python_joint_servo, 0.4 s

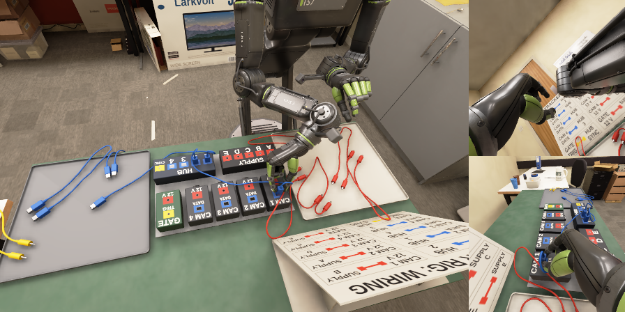R joints 27 5 -28 86 -35 -102 131, 556 -233 78, 61 -13 -78, -22 -98 0, 2, tips 13 34 124, 17 58 125, 6 45 63, -10 43 56, -22 42 51. L joints 5 8 -53 116 -76 -45 59, 451 -30 223, 92 -4 -40, -38 24 -89, 14, tips 15 -27 125, 15 -68 126, 6 -44 74, -10 -40 66, -22 -39 59. Torso joints 433. Base. Camera 790 -439 625, -54 16 -82, 21 98 5
right.servo_j([0.464, 0.089, -0.497, 1.493, -0.619, -1.779, 2.285])
right.gripper.move(0.002)
right.move_thumb(0.013, 0.034, 0.124)
right.move_index(0.017, 0.058, 0.125)
right.move_middle(0.006, 0.045, 0.063)
right.move_ring(-0.010, 0.043, 0.056)
right.move_little(-0.022, 0.042, 0.051)
left.servo_j([0.093, 0.143, -0.931, 2.025, -1.326, -0.788, 1.026])
left.gripper.move(0.014)
left.move_thumb(0.015, -0.027, 0.125)
left.move_index(0.015, -0.068, 0.126)
left.move_middle(0.006, -0.044, 0.074)
left.move_ring(-0.010, -0.040, 0.066)
left.move_little(-0.022, -0.039, 0.059)
torso.move(0.433)
base.move(0.000, 0.000, 0.000)

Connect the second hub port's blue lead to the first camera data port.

right.servo_j([0.463, 0.080, -0.517, 1.418, -0.638, -1.767, 2.301])
right.gripper.move(0.000)
right.move_thumb(0.020, 0.074, 0.102)
right.move_index(0.024, 0.021, 0.103)
right.move_ring(-0.010, 0.044, 0.055)
right.move_little(-0.021, 0.042, 0.051)
left.servo_j([0.095, 0.142, -0.931, 2.023, -1.324, -0.788, 1.024])
left.move_index(0.016, -0.067, 0.126)
left.move_middle(0.006, -0.044, 0.073)
left.move_ring(-0.010, -0.040, 0.065)
left.move_little(-0.021, -0.039, 0.059)
